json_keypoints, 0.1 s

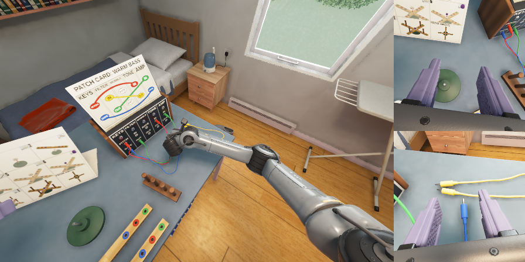R 644 -205 84, 62 -55 -56, -67 -74 0, 51. L 459 328 355, 64 -8 -77, -12 -99 1, 50. Base. Camera 224 -36 688, 51 -29 -81, -49 -87 0
{"right": {"points": [569.5, -138.6, 150.9, 667.3, -178.7, 83.9, 620.0, -231.4, 83.9]}, "left": {"points": [382.7, 338.0, 447.3, 454.9, 293.6, 355.4, 463.2, 363.3, 355.1]}, "base": [0.0, 0.0, 0.000]}

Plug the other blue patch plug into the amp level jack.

{"right": {"points": [572.3, -141.4, 134.0, 661.2, -191.0, 67.0, 632.9, -223.2, 66.9]}, "left": {"points": [382.9, 337.8, 447.5, 455.2, 293.5, 355.6, 463.5, 363.1, 355.2]}, "base": [0.1, 0.0, 0.000]}
